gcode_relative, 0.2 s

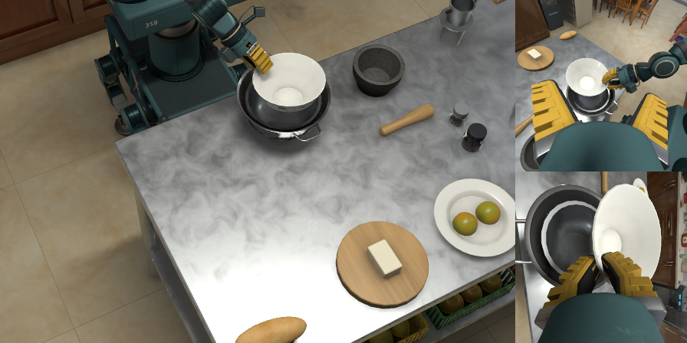R 542 30 211, 58 45 -68, 73 9 68, 4. L 501 173 409, 47 -73 -50, -84 -55 1, 87. Camera 1580 -590 1695, -45 27 -85, 46 89 4

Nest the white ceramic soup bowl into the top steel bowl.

T1 G91 G1 X-20.1 Y12.3 Z-2.1 A0.2 B-0.3 C2.0 S0.0
T2 G91 G1 X0.0 Y0.1 Z0.0 A0.0 B0.0 C0.0 S87.0
